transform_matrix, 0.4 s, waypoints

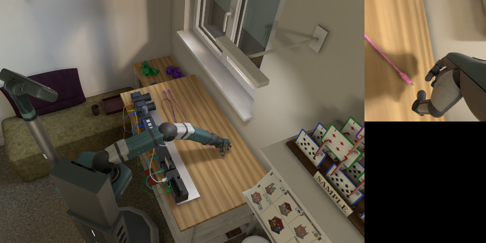R 613 -512 824, -11 -39 -91, 97 -23 -1, 14, tips 18 26 106, 17 68 108, 6 44 74. Base. Camera -525 -606 2351, 62 23 -75, 38 -92 4
matrix: 0.207 0.972 -0.107 0.613 0.891 -0.233 -0.391 -0.512 -0.405 -0.014 -0.914 0.824; gripper: 0.014; thumb: 0.018 0.026 0.106; index: 0.017 0.068 0.108; middle: 0.006 0.044 0.074
base: 0.000 0.000 0.000

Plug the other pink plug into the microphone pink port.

matrix: 0.157 0.982 -0.101 0.627 0.891 -0.185 -0.414 -0.497 -0.426 -0.025 -0.904 0.784; middle: 0.006 0.044 0.075
